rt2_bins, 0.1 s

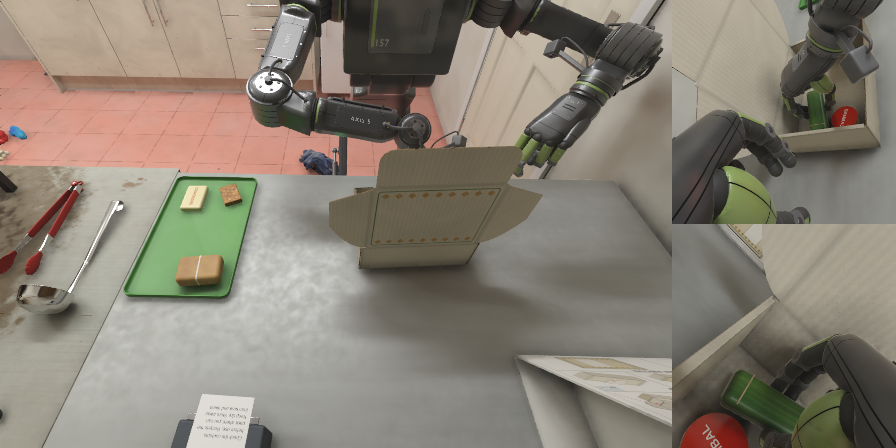R 527 46 31, 19 5 -98, 95 24 19, 30, tips 15 24 124, 24 69 125, 7 69 125, -10 43 56, -22 42 51. L 454 216 174, 3 -1 -100, -57 82 -3, 36, tips 15 -21 125, 24 -72 125, 6 -72 125, -10 -40 66, -21 -39 59. Base. Camera 952 -154 588, -63 0 -77, -1 100 1

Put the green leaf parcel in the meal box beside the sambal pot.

0 127 128 128 128 129 130 214 128 128 128 128 128 128 128 128 128 128 128 128 128 128 128 128 128 128 128 128 128 161 128 128 128 128 128 128 128 128 128 128 128 128 128 128 128 128 128 128
